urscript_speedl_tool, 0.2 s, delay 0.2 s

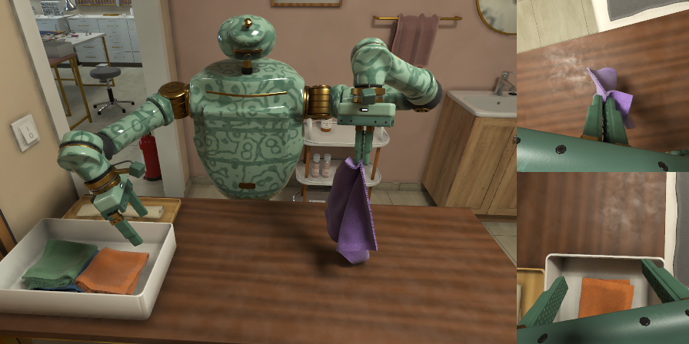R -277 504 606, 38 92 3, 19 -4 -98, 100. L 230 356 653, -2 94 -34, -87 15 47, 4. Base. Camera 686, 0 51 86, 100 0 0

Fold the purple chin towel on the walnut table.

speedl(in_tool([0.000, 0.000, 0.000, 0.00, 0.00, 0.00]), a=5) # right
rq_move(23) # right
speedl(in_tool([0.031, 0.187, -0.056, 0.09, 0.11, -0.04]), a=5) # left
rq_move(252) # left
set_base([0.000, 0.000, 0.00])
